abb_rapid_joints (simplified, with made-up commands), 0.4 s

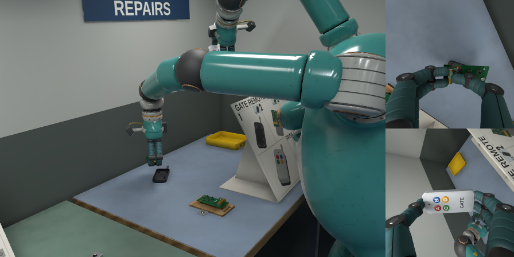R joints 160 36 -115 105 -62 98 130, 389 -117 387, 32 -65 -69, -44 54 -72, 89, tips 0 -55 146, 12 51 146, -12 51 146. L joints 107 17 -104 49 -66 69 -9, 578 -14 66, 4 -2 -100, 54 -84 4, 3, tips 0 11 129, 12 -9 130, -12 -9 130. Torso joints 473. Base. Camera 92 934 486, 33 -90 -28, -94 -34 -3
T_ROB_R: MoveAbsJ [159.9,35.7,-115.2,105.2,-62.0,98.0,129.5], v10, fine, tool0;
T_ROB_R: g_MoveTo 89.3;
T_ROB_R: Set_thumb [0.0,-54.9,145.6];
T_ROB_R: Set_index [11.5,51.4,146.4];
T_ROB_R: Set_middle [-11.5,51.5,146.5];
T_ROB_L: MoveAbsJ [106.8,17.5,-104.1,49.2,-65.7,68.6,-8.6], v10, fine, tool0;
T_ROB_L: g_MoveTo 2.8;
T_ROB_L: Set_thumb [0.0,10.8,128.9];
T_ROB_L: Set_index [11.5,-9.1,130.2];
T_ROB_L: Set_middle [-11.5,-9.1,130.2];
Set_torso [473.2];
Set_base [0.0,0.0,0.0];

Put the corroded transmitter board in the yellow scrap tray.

T_ROB_R: g_MoveTo 74.3;
T_ROB_R: Set_thumb [0.0,-16.0,141.5];
T_ROB_R: Set_index [11.5,21.6,143.5];
T_ROB_R: Set_middle [-11.5,21.7,143.5];
T_ROB_L: MoveAbsJ [107.7,20.9,-106.4,53.6,-66.2,65.3,9.0], v60, fine, tool0;
T_ROB_L: g_MoveTo 0.0;
T_ROB_L: Set_thumb [0.0,0.0,121.7];
T_ROB_L: Set_index [11.5,0.6,125.0];
T_ROB_L: Set_middle [-11.5,0.5,125.0];
